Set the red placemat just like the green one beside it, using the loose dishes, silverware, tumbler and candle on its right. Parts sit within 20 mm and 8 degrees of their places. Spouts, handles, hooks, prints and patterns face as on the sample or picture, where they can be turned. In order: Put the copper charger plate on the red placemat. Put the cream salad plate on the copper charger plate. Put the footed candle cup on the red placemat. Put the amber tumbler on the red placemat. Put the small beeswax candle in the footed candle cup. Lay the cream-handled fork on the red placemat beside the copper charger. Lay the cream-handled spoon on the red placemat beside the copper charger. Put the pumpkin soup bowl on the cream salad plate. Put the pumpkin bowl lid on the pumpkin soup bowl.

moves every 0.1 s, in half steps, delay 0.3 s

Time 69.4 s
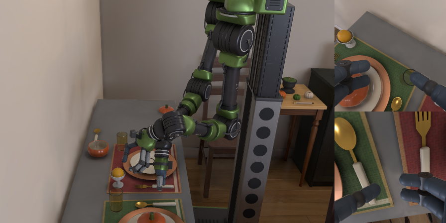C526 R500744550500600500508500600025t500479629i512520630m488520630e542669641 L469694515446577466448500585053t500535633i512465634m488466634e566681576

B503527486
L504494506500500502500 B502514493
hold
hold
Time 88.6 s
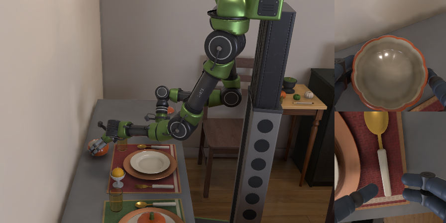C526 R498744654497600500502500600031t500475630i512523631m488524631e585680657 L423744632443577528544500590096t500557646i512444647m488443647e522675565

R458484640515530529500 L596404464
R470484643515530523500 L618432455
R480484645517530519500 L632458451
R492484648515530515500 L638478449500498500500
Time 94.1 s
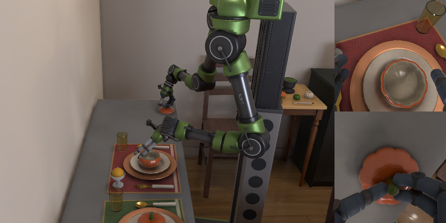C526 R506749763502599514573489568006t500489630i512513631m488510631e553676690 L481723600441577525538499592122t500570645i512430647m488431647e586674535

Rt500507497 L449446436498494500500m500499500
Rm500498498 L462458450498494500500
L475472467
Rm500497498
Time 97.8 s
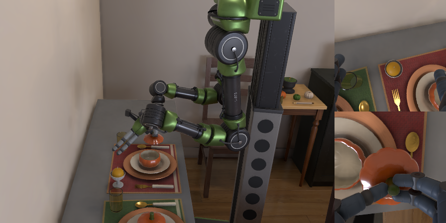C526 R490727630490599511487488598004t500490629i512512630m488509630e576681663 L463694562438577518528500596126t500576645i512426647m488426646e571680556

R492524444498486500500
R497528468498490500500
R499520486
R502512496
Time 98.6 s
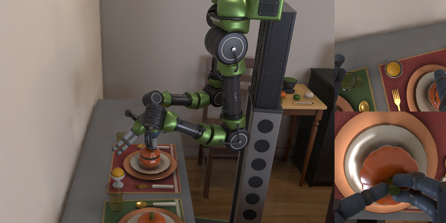C526 R487731608489599508471489595004t500490629i512512630m488509630e565682660 L463694561438577518528500596126t500576645i512426647m488426646e571680556

hold
hold
R502498502 L504498502
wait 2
R502506502500496502500
R502514502
R502520500500496500500
R502518500
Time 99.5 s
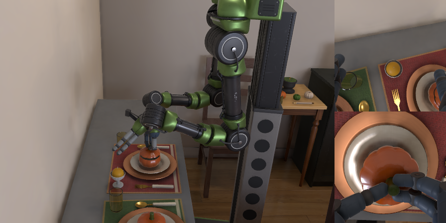C526 R487731608489599508471489595004t500490629i512512630m488509630e565682660 L463694562438577518528500596126t500576645i512426647m488426646e572679556

R502512500500498500500
hold
Ri500492495m500497499
hold
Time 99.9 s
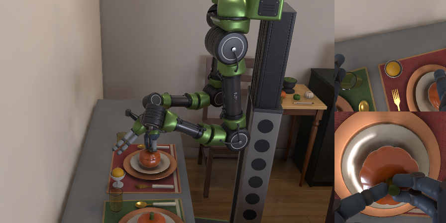C526 R487734608489599508469489595004t500490629i512512630m488509630e565682660 L463694562438577518528500596126t500576645i512426647m488426646e572679556

hold
Rt500503499i500496498m500498499
Rt500501500i500500501m500500499
R502496500t500498500i500502500m500501500
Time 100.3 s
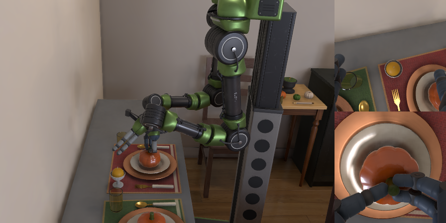C526 R487735609488599508469489594004t500490629i512512630m488509630e565682660 L463694562438577518528500596126t500576645i512426647m488426646e572679556

R502490500t500497500i500503500m500503500
R504472500498500502500t500496499i500504499m500504499
R506452506496500508500t500492499i500508499m500509499
R521438531489500518500t500484500i500515500m500516500
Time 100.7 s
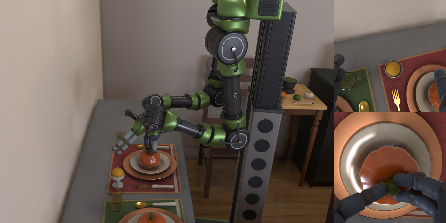C526 R487735609488599508469489594006t500489630i512513631m488510631e565682660 L463694562438577518528500596126t500576645i512426647m488426646e572679556

R538436562485500527500t500478506i500521508m500523506
R556448594483502533500t500474516i500521515m500523515
R569462615487502531500t500473514i500523513m500523514
R573472623493502522500t500476509i500527508m500527510
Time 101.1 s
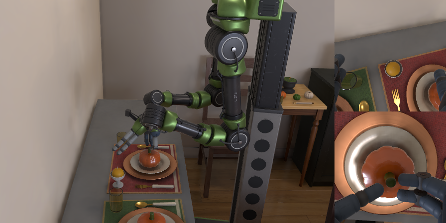C526 R488729609485599505469490595022t500480629i512521631m488518630e568681661 L463694562438577518528500596126t500576645i512426647m488426646e572679556

R571478621500502510500t500473503i500529503m500529504
R564480609504502498500t500478501i500524501m500523502
R556484596506502492500
R545488578506500488500t500492500i500506500m500508500
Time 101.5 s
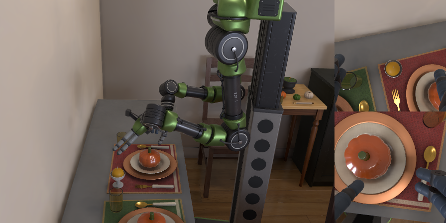C526 R497722625470595497471493595083t500449645i512549646m488547645e591678668 L464694562438577518528500596126t500576645i512426647m488426646e572679556

R536492561504500488500
R522494539504500490500t500498500
hold
hold
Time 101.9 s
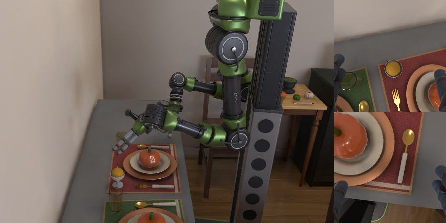C526 R506719642471596499472492596126t500427646i512573646m488571647e603674661 L464694562438577518528500596126t500576645i512426647m488426646e572679556

R502500502
hold
hold
hold
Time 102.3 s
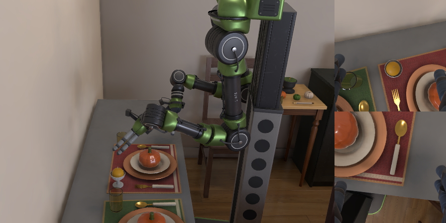C526 R508718646475597501471492595126t500425646i512574647m488574647e603674658 L464694562438577518528500596126t500576645i512426647m488426646e572679556

hold
hold
hold
hold
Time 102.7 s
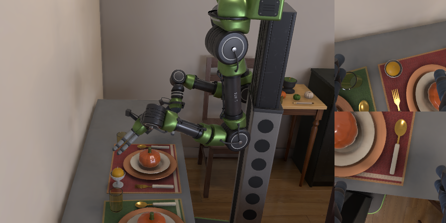C526 R508718647475597501471492595126t500425646i512574647m488574647e603674658 L463694562438577518528500596126t500576645i512426647m488426646e572679556

hold
hold
hold
hold
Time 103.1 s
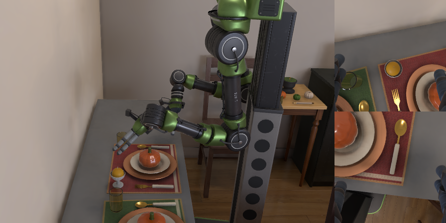C526 R508718647475597501471492595126t500425646i512574647m488574647e603674658 L463694562438577518528500596126t500576645i512426647m488426646e572679556

done
